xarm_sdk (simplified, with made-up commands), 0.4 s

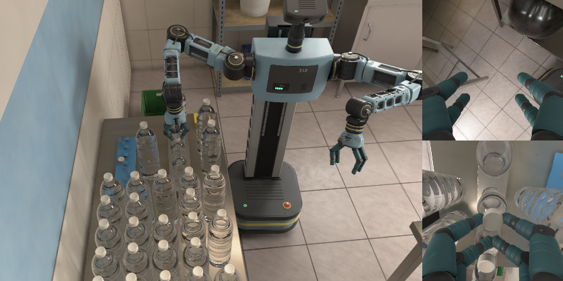R 255 -476 226, 2 0 -100, 18 -98 0, 21, tips 18 -18 130, 19 19 130, -19 4 126, -19 -5 125. L 485 164 293, 41 -7 -91, -70 -66 -27, 71, tips 19 43 131, 19 -44 131, -19 -44 131, -19 44 131. Base. Camera 1386 -367 1371, -69 2 -72, 2 100 1
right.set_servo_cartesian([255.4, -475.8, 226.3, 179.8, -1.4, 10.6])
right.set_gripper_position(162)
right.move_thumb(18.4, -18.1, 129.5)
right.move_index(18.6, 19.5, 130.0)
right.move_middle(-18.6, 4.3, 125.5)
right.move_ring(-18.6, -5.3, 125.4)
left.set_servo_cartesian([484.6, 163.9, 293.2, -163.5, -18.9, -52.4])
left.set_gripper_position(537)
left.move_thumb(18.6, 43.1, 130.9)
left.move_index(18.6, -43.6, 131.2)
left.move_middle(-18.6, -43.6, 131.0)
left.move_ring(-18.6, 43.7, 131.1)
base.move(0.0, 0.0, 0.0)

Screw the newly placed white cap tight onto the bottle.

right.set_servo_cartesian([256.9, -463.0, 213.1, 179.7, 0.1, -46.1])
right.set_gripper_position(46)
right.move_thumb(18.3, 13.0, 113.7)
right.move_index(18.6, -25.1, 99.8)
right.move_middle(-18.6, -22.6, 105.5)
right.move_ring(-18.6, 21.6, 105.4)
left.set_servo_cartesian([485.2, 161.4, 293.7, -163.4, -18.7, -52.5])
left.set_gripper_position(533)
left.move_thumb(18.6, 42.9, 130.9)
left.move_index(18.6, -43.3, 131.2)
left.move_middle(-18.6, -43.2, 131.0)
left.move_ring(-18.6, 43.5, 131.0)
base.move(-0.1, -0.1, 0.0)
